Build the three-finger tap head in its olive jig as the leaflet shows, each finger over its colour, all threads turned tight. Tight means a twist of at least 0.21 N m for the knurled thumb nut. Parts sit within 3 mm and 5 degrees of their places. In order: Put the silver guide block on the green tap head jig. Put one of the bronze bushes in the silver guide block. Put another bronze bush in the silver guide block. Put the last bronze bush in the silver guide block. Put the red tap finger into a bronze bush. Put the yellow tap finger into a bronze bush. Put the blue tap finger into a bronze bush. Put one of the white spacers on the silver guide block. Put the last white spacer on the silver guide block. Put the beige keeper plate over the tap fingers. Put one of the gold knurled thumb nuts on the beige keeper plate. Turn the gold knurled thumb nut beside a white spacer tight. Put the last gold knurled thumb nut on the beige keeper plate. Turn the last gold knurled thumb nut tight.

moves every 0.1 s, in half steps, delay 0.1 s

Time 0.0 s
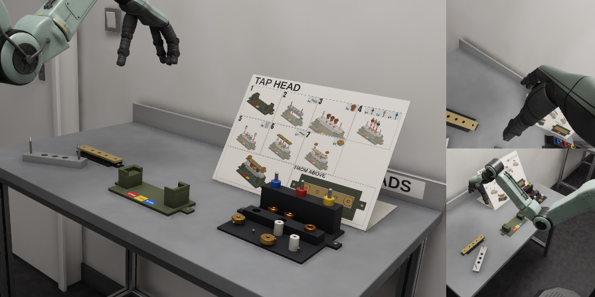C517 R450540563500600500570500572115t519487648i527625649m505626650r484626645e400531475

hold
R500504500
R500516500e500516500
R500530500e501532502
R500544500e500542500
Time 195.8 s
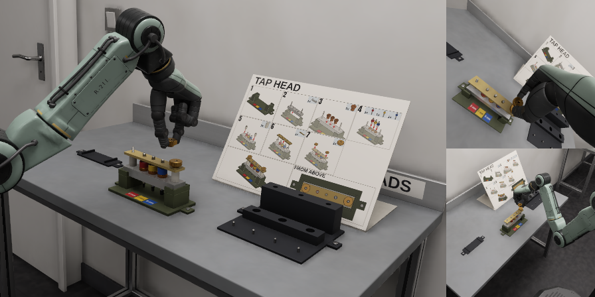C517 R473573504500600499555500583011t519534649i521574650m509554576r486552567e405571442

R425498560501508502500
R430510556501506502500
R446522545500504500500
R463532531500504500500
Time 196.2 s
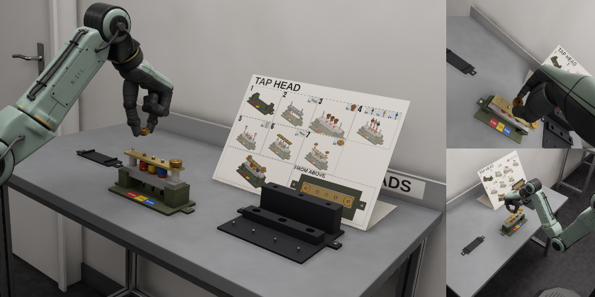C517 R457572517500600499560501580011t519534649i521574650m509554576r486552567e397572446

R478532518
R489524506
R496512501
hold
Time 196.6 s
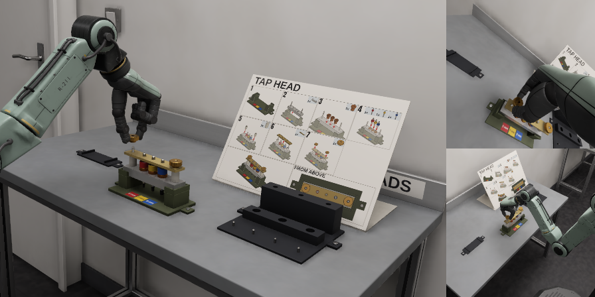C517 R451578522500600499562501579011t519534649i521574650m509554576r486552567e392574444

hold
hold
R501502502
R503504503503502500500
R503508503
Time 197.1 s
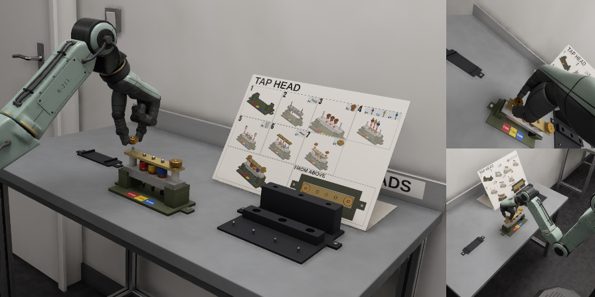C517 R451580522500600500562500579011t519534649i521574650m509554576r486552567e392574444

R501510502
R498510501
R498510501
R500510500
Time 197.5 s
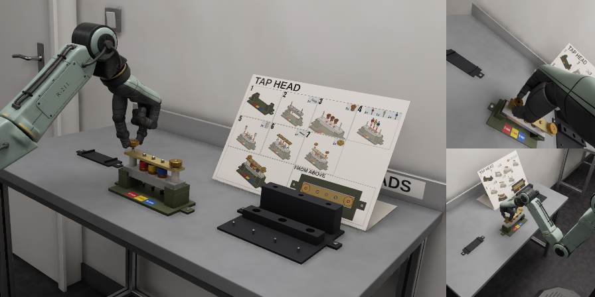C517 R451582523500600501562500578011t519534649i521574650m509554576r486552567e391574443

R500510500
R500508500
hold
hold
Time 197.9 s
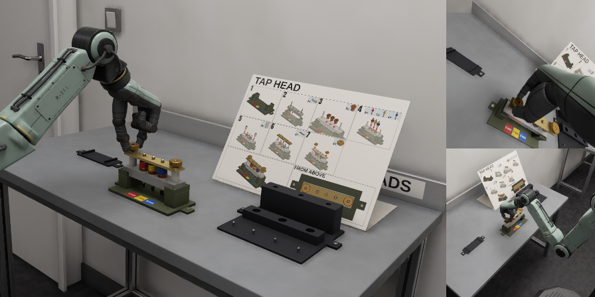C517 R451584523500600500562500578011t519534649i521574650m509554576r486552567e390574442

hold
Rt501507498i501493498m500500501r500500501
Rt500499500i500501500m500500502r500499502
Rt500496500i501505500m500500503r500499503
Rt496497500i505503500m500500503
R500500500t489501500i511499500m500500503r500500502
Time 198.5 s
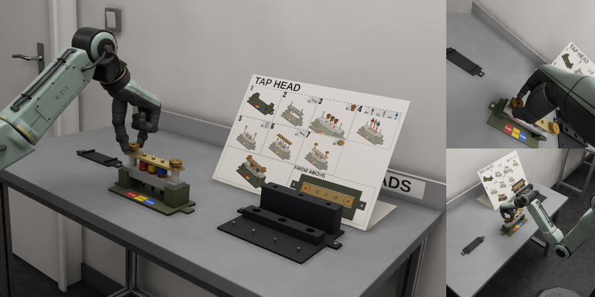C517 R451584523500600501562500578016t518531649i522577650m509554579r487551569e390574442

Rt484506500i514494500r500500502
Rt486509500i512492500m500500502
Rt494509500i506492500r500500502
Rt502509500i498492499m500500502
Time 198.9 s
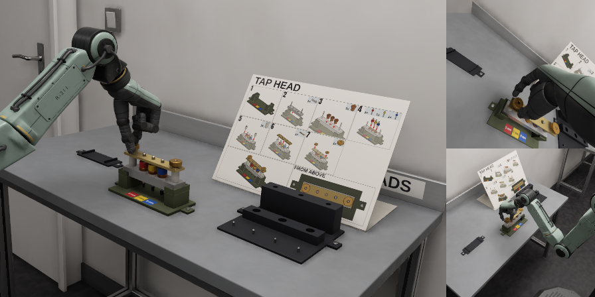C517 R451584523500600501562500578007t501537649i538571650m509554582r486551572e390574442

Rt507510499i494490497
Rt509506500i495493498
Rt509505500i496494498r500499501
Rt509505500i495495498m500500501
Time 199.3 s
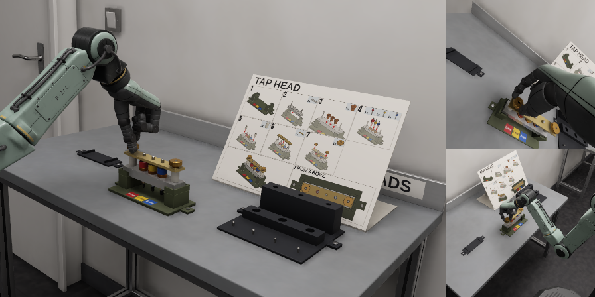C517 R451584523500600501562500578001t503541649i536567650m509554583r486551573e390574442

Rt510505499i495495497
Rt511505498i494495497
Rt511505498i493495497
Rt512506498i493494497
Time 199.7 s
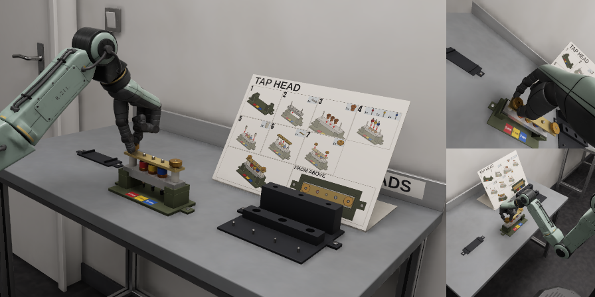C517 R451584523500600501562500578006t507537649i532570650m509554584r486550574e390574442

Rt512508498i494493497
Rt510509498i495493498
Rt505500500i496500500
Rt503498500i499502500
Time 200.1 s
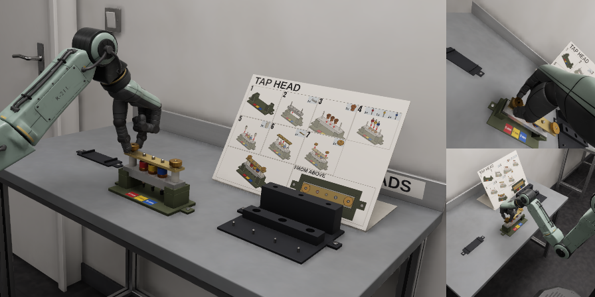C517 R451584523500600501562500578012t517533649i522574650m509554584r486550574e390574441

Rt501496500i500504500
Rt499498500i503503500
Rt492500500i508501500
Rt486505500i513496500
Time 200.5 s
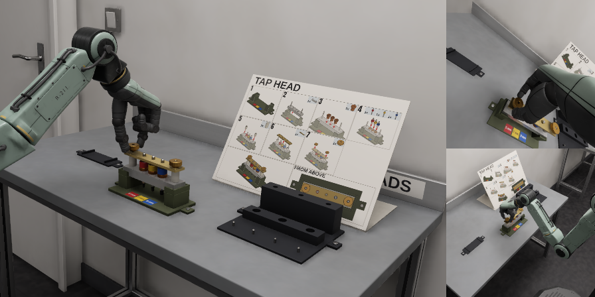C517 R451584523500600501562500578017t517530649i523578650m509554584r486550574e390574442

Rt485509500i514492500
Rt491509499i509491499
Rt499509499i501491499
Rt505509499i495491498
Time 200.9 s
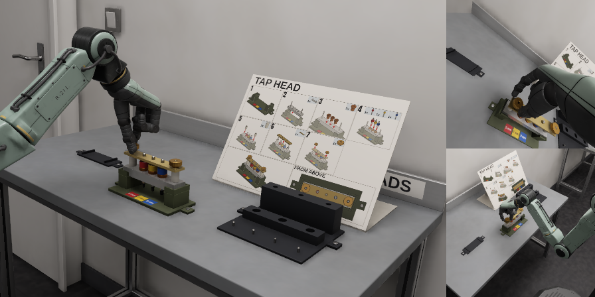C517 R451584523500600501562500578004t501539649i539569650m509554584r486550574e390574442

Rt508509500i494491498
Rt509506500i496494498
Rt509505500i496495498
Rt510504500i495495498
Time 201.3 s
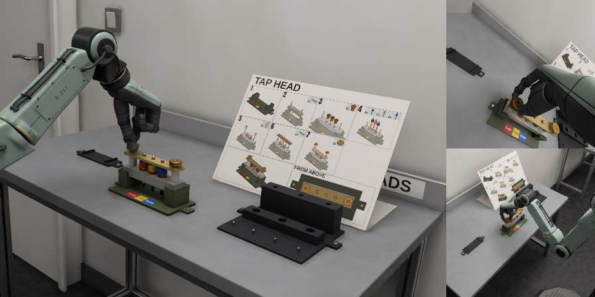C517 R451584523500600501562500578001t503540649i536567650m509554584r486550574e390574442

Rt511505499i494496497
Rt511505498i493495497
Rt512506498i493495497
Rt511507498i493494498
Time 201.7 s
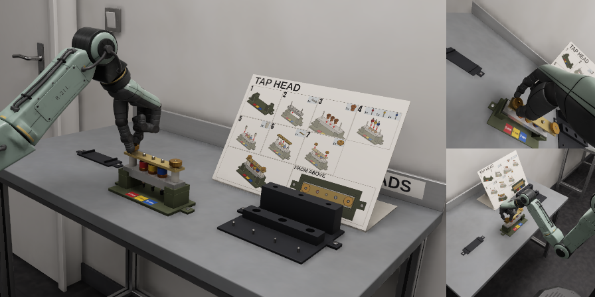C517 R451584523500600501562500578008t509536649i529572650m509554584r486550574e390574442

Rt511508498i495493498
Ri497492498
Rt504499499i498501499
Rt502497499i499504499
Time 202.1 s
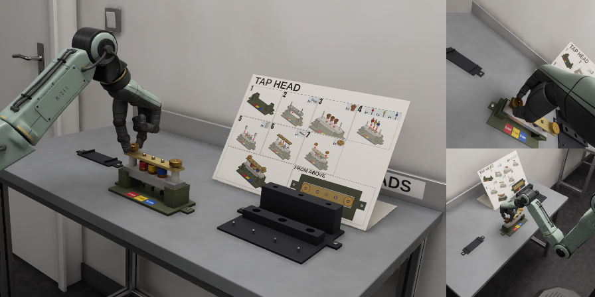C517 R451584523500600501562500578012t517533649i522574651m509554584r486550574e390574441

Rt500497500
Rt495499500i505502500
Rt488503500i511498500
Rt485507500i515493500
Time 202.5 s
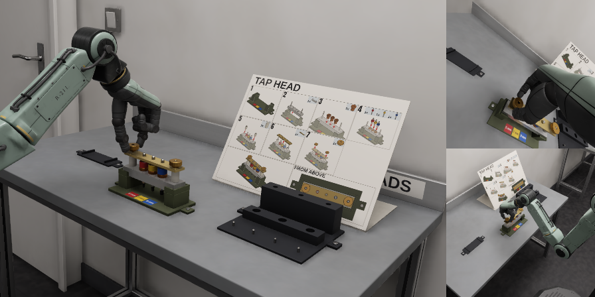C517 R451584523500600501562500578017t515530649i525578650m509554584r486550574e390574442

Rt487509500i512492500
Rt495509500i504492500
Rt503509500i497491499
Rt508509500i494490498
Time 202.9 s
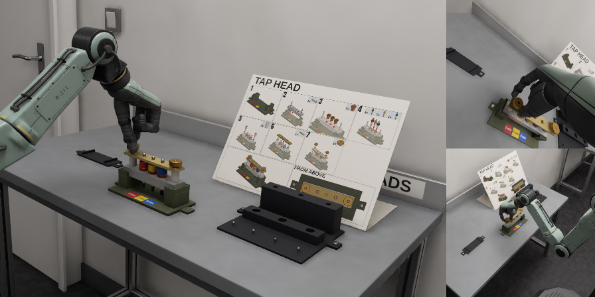C517 R451584523500600501562500578002t501540649i538568650m509554584r486550574e390574442

Rt509506500i495493498
Rt509505500i496494498
Rt509505500i495495498
Rt510505499i494495497
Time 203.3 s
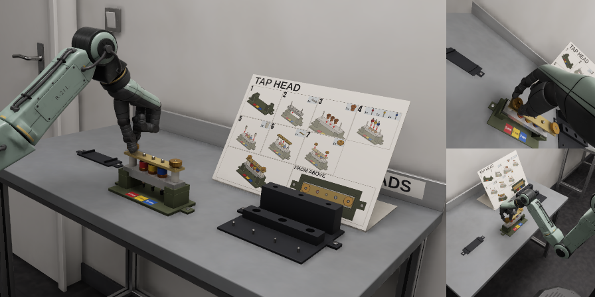C517 R451584523500600501562500578002t504540649i535568651m509554584r486550574e390574442

Rt511505498i493495497
Rt512505498i493495497
Rt512507498i494494497
Rt511508498i494493497
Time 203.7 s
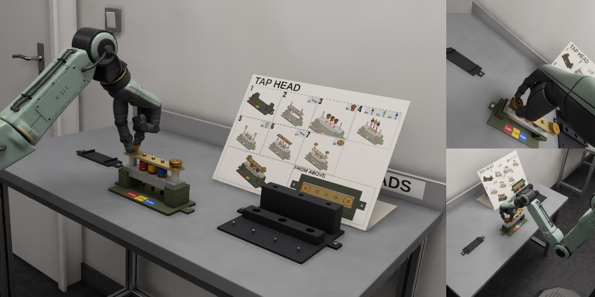C517 R451584523500600501562500578009t509535649i528572651m509554584r486550574e390574442

Rt510509498
Rt505500500i497500500
Rt502498499i499503500
Rt501497499i500504500
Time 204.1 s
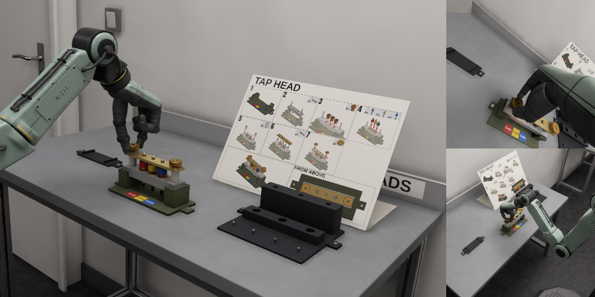C517 R451584523500600501562500578013t517532649i521575650m509554584r486550574e390574441

Rt498498500i504503500
Rt491501500i510500500
Rt485506500i514495500
Rt485509500i513491500
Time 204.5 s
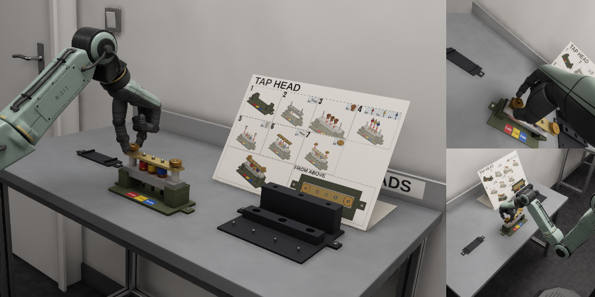C517 R451584523500600501562500578016t512531649i529577650m509554584r486550574e390574442

Rt492509500i507491500
Rt501509500i500492499
Rt507509500i495491498
Rt508509499i494491497
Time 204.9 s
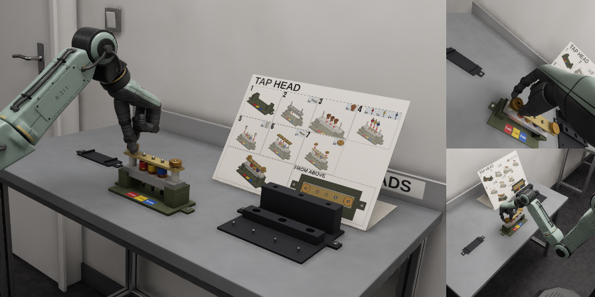C517 R451584523500600501562500578001t502541649i537567650m509554584r486550574e390574442

Rt508505500i495494498
Rt509504500i495495498
Rt510504499i495495497
Rt511505499i494495497
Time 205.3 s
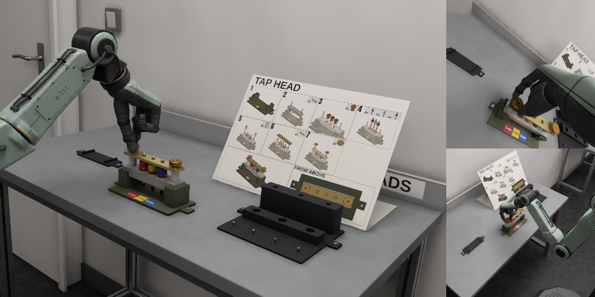C517 R451584523500600501562500578003t504539649i534568651m509554584r486550574e390574442

Rt512505498i494495497
R500500500t512506498i493495497
Rt512507498i494494497
Rt510509498i494493498
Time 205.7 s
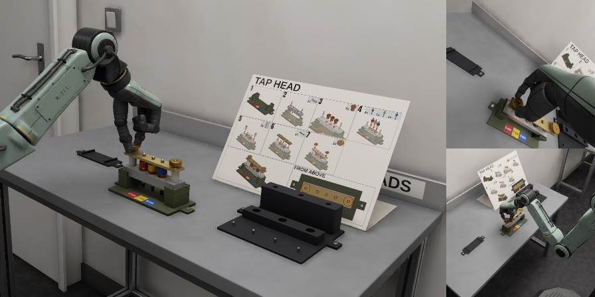C517 R451584523500600501562500578010t512534649i526573650m509554584r486550574e390574441

Rt508510498
Rt503499500i498502500
Rt501496499i500504499
Rt500497499i502504499
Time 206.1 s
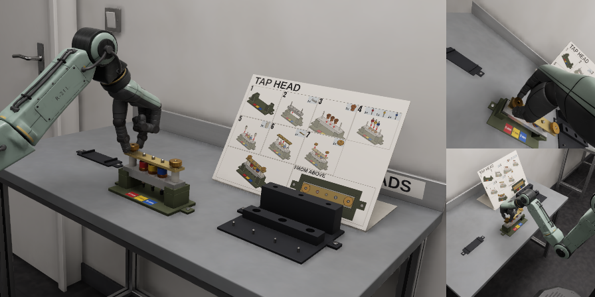C517 R451584523500600501562500578014t518532649i521575650m509554584r486550574e390574441

Rt494499500i507501500
Rt487504500i512497500
Rt484508500i514492500
Rt489510500i510491500
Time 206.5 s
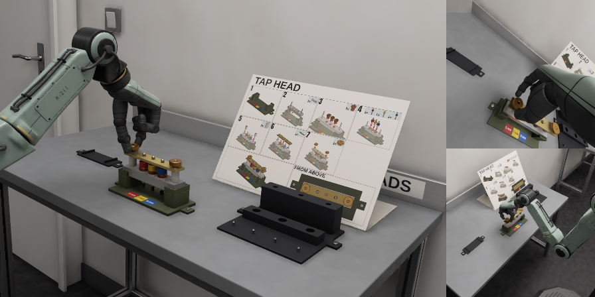C517 R451584523500600501562500578014t508532649i531576650m509554584r486550574e390574442

Rt497509500i503492500
Rt505509500i497491499
Rt508509499i494491498
Rt509506500i495494498
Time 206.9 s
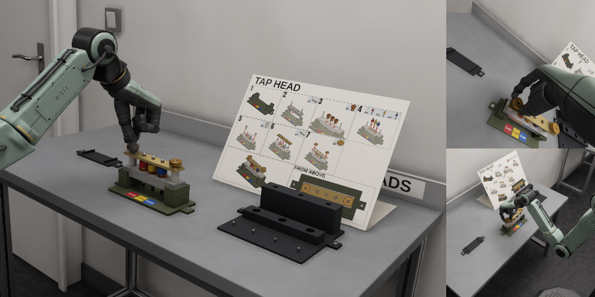C517 R451584523500600501562500578000t502541649i537566650m509554584r486550574e390574442

Rt509505500i495495498
Rt509504500i495495498
Rt510504499i494495497
Rt511505498i494495497
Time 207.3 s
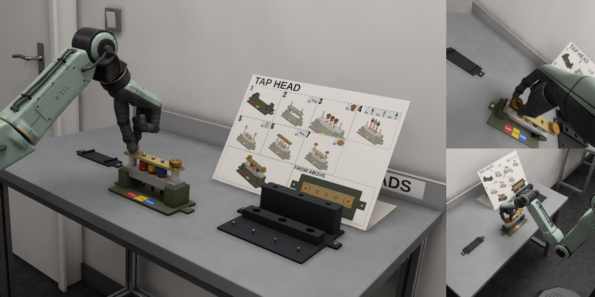C517 R451584523500600501562500578003t505539649i534569651m509554584r486550574e390574442

Rt512506498i494495497
Rt512507498i494494497
Rt511508498i494493497
Rt510509498
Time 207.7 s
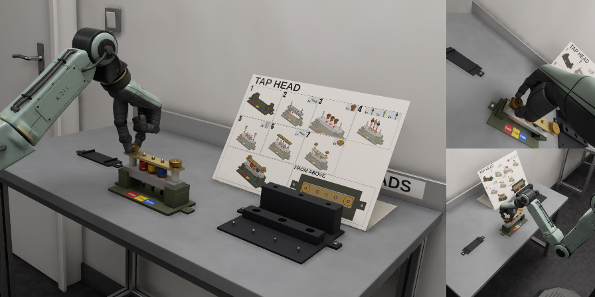C517 R451584523500600501562500578011t513534649i525573650m509554584r486550574e390574441

Rt504500500i497501500
Rt502497499i499504500
Rt501497499i500504500
Rt496498500i504502500
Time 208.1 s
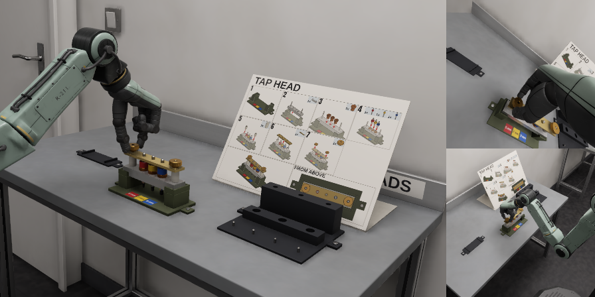C517 R451584523500600501562500578015t518531649i521576650m509554584r486550574e390574441

Rt489502500i510499500
Rt485507500i514494500
Rt487509500i513492500
Rt494509500i506492500
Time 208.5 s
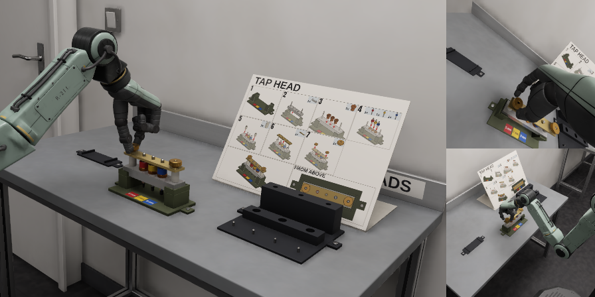C517 R451584523500600501562500578011t505534649i534574650m509554584r486550574e390574442

Rt502509500i499491499
Rt507510500i494490498
Rt509506500
hold
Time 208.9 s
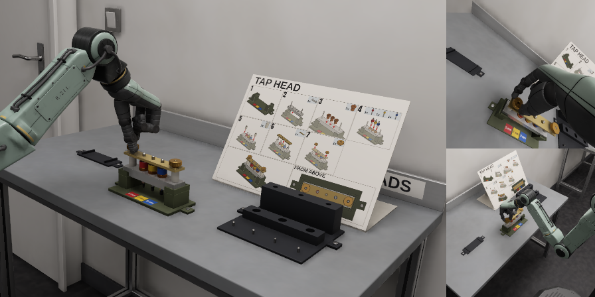C517 R451584523500600501562500578000t502541649i536567651m509554584r486550574e390574442

Rt509504499i495495497
Rt510504499i494495497
Rt511504499i493495497
Rt511505498i493495497
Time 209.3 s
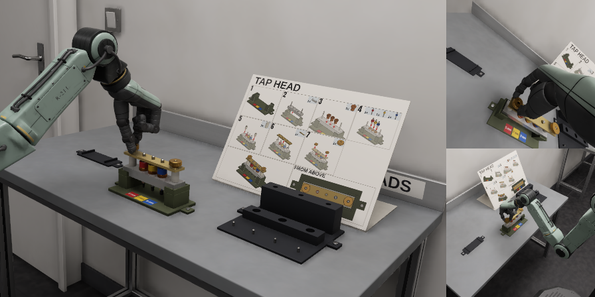C517 R451584523500600501562500578004t506538649i533569650m509554584r486550574e390574442

Rt512506498i494494497
Rt511508498i494493497
Rt510509498i495492498
Rt505500500i496501500
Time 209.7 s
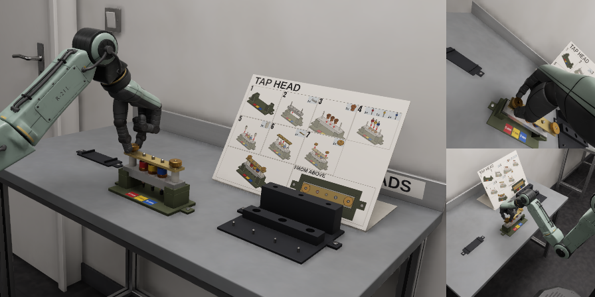C517 R451584523500600501562500578011t515533649i523574650m509554584r486550574e390574441

Rt503499500i499502500
Rt501497499i500504499
Rt499498499i503503499
R500500500t492500500i508501500
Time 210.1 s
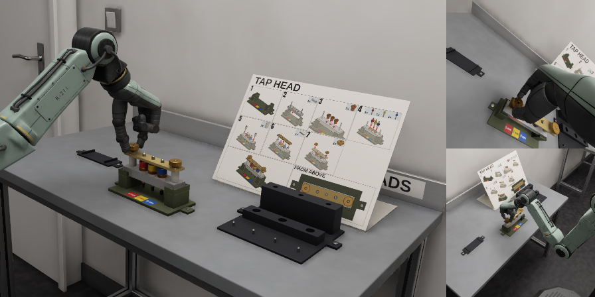C517 R451584523500600501562500578015t518531649i521576650m509554584r486550574e390574441

Rt486505500i513496500
Rt485509500i514492500
Rt491509500i509491500
Rt499509500i501492500
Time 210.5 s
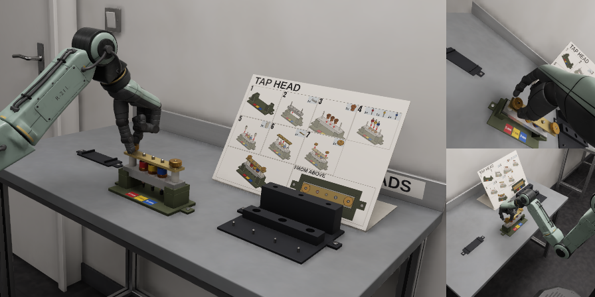C517 R451584523500600501562500578008t502536649i537572650m509554584r486550574e390574442

Rt506509499i496491498
Rt508509499i494491497
Rt508505500i495494498
Rt509504500
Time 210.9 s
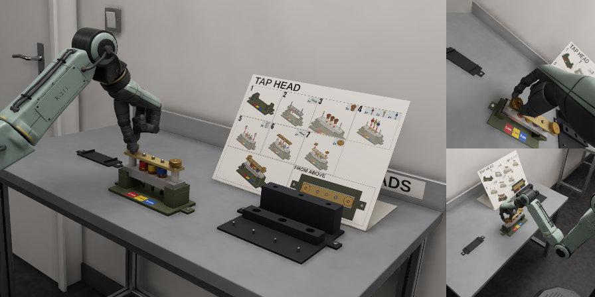C517 R451584523500600501562500578000t503542648i536567650m509554584r486550574e390574441

Rt510504500i495495498
Rt511504499i494495497
Rt511505498i493495497
Rt512506498i493495497
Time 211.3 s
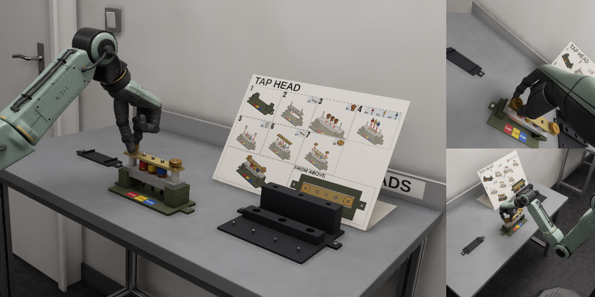C517 R451584523500600501562500578006t507537649i532571650m509554584r486550574e390574441

Rt511507498i493494497
Rt511508498i495493497
Rt509509498i497492498
Rt504499500i498501500
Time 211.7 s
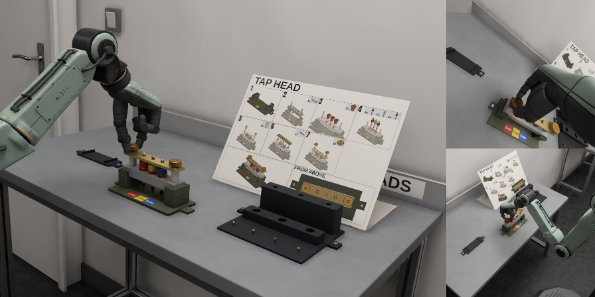C517 R451584523500600501562500578012t516533649i523574650m509554584r486550574e390574441

Rt502497500i499504500
Rt500497500i500504500
Rt495499500i506502500
Rt488503500i512498500
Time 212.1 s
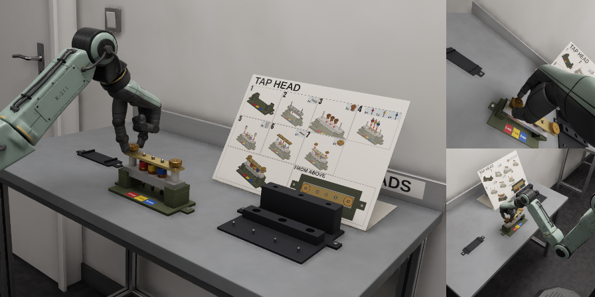C517 R451584523500600501562500578017t518530649i522578650m509554584r486550574e390574441

Rt485507500i515493500
Rt487509500i511491500
Rt496509499i504492499
Rt503509499i497491498
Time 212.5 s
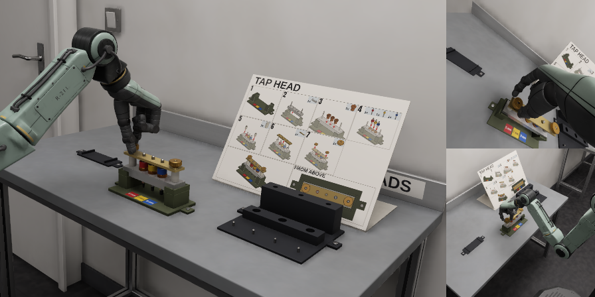C517 R451584523500600501562500578006t501537649i538570651m509554584r486550574e390574442

Rt508509499i494491498
Rt509505500
Ri495494498
Rt509504500i495495498
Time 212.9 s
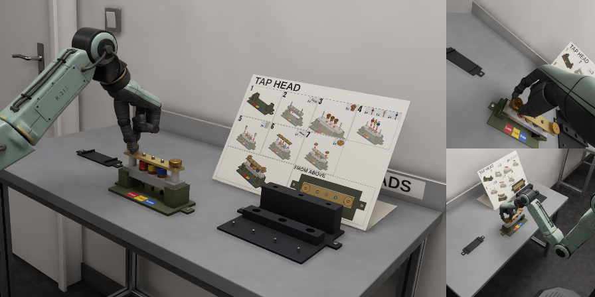C517 R451584523500600501562500578001t504541649i536567651m509554584r486550574e390574441

Rt509505499i494495497
Rt511505498i494495497
Rt511505498i493495497
Rt512506498i494494497
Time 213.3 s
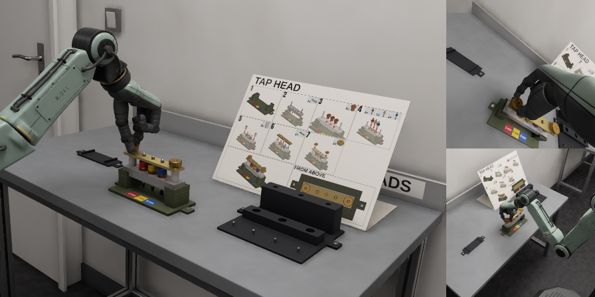C517 R451584523500600501562500578007t508537649i530571650m509554584r486550574e390574441

Rt511508498i494493497
Rt510509498i496492498
Rt505500500i497500500
Rt503498500i499503500
